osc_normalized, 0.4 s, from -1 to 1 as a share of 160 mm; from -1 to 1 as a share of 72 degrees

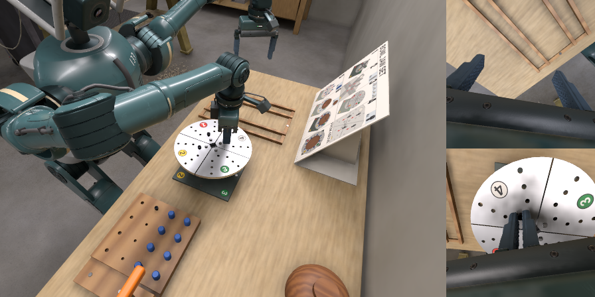R 427 27 122, 0 0 -100, 36 -93 0, 8. L 380 349 203, 0 1 -100, -84 -54 -1, 106. Base. Camera 592 -429 617, -24 62 -75, 91 41 5

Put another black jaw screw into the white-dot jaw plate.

[0.000, 0.000, 0.000, 0.000, 0.000, 0.000, 0.66, 0.000, 0.000, 0.000, 0.000, 0.000, 0.000, -0.93, 0.000, 0.000, 0.000]
